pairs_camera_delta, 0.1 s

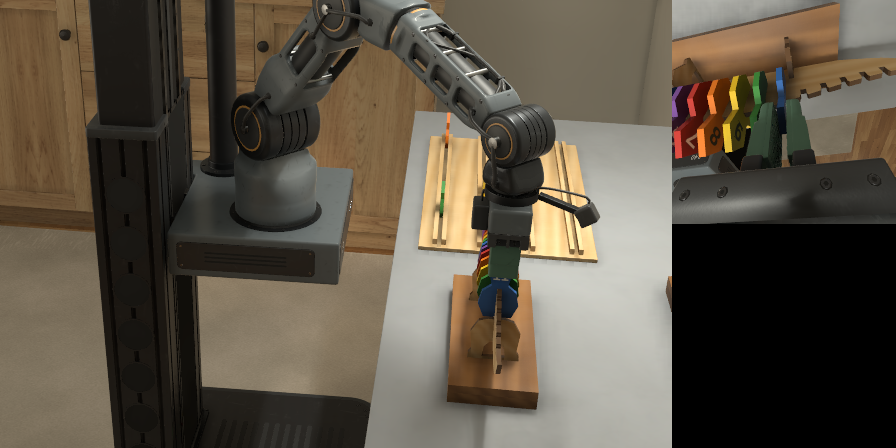R 224 55 1470, -3 89 46, -13 45 -88, 9. Base. Camera 888, 2 -89 -46

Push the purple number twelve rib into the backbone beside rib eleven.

position x=+0 y=-8 z=-4 grip=+11
